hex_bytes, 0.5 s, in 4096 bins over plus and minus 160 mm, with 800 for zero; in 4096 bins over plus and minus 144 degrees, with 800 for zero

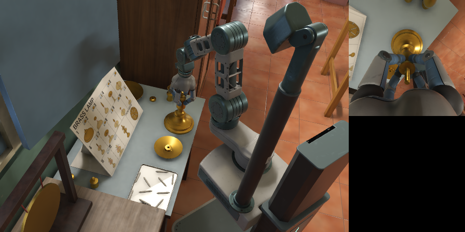R 110 1060 1131, 0 100 0, 88 0 -47, 19, tips 0 -18 156, 19 0 157, 0 20 157, -19 0 157. Base. Camera 1217, 5 72 69, 100 -7 0

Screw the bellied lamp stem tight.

8008037FB8047FE693D5680071C86493D8008A28009538B06A08008B1800800800
